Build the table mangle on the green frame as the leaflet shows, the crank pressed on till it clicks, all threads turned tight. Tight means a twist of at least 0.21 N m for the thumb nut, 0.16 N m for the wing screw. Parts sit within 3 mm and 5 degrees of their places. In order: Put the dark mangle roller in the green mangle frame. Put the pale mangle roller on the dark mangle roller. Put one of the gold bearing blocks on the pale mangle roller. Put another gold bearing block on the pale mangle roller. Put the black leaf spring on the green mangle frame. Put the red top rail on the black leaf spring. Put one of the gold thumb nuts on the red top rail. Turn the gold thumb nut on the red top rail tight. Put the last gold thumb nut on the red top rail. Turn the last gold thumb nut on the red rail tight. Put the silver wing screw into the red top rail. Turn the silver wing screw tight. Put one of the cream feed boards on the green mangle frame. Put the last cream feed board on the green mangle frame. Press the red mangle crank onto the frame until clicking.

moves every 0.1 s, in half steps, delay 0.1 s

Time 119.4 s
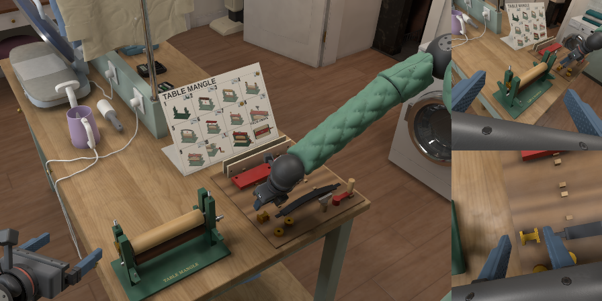C538 R521740486476591535583500556046e638629506 L420670389530537588595500468110e440685225

R502550498e490572523
R504560500e486578523
R504546502
R502528498
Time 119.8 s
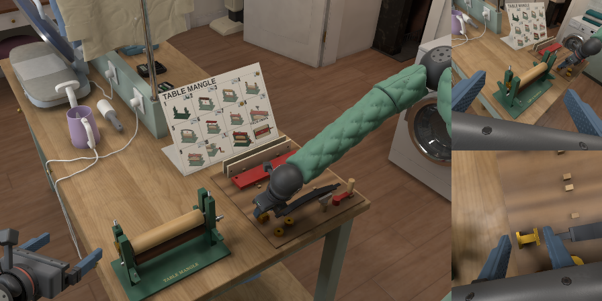C538 R521750486477591535583500556046e638639509 L420670390530537588595500468110e440685225

R502514496
hold
hold
R504496500500502500460
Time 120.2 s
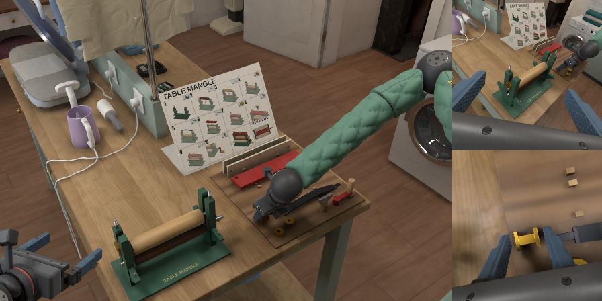C538 R521753486476591535583500556046e637643510 L420670389530537588595500468110e440685225

R504498502500502500460
R502498500500500500460
R502498500500500500490
R502496498500500500490
R502488498500500500490
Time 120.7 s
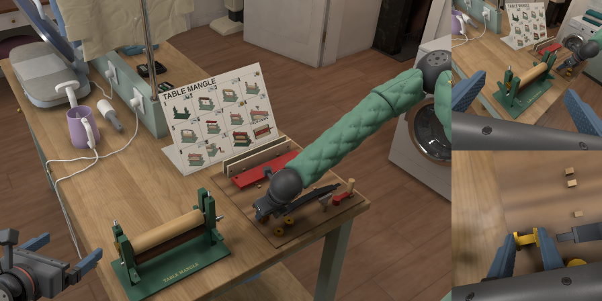C538 R521753486477591535583500555031e637643510 L420670389530537588595500468110e440685225

R502476498
R504458500e503478494
R504444500e507470493
R504436498e507468491
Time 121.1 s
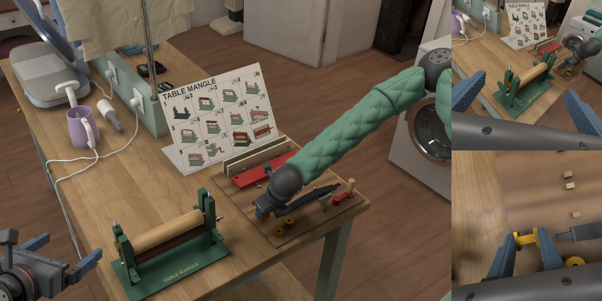C538 R521749486477591535583500555031e638640509 L420670389530537588595500468110e440685225

R502442498e505472492
R502462500
R502484500
hold
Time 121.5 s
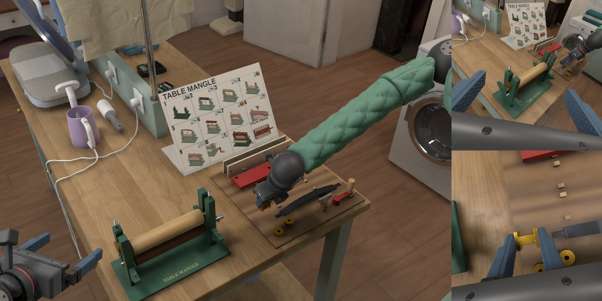C538 R521738486477591535583500555031e641634507 L420670389530537588595500468110e440685225

hold
R475462488
R446426475e445464485
R431408467e432452477
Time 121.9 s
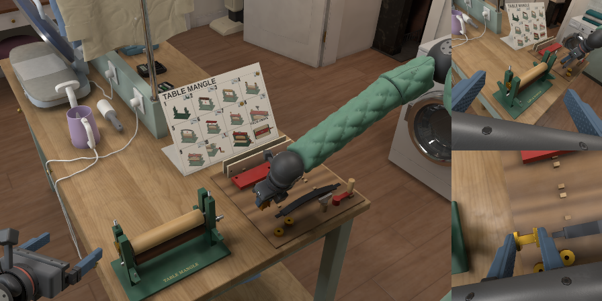C538 R519736485477591535583500555031e640633507 L420670390530537588595500468110e440685225

R431412467e434456477
R433412469e438462478
R434414472e436464476
R433410469500502502500e434462472
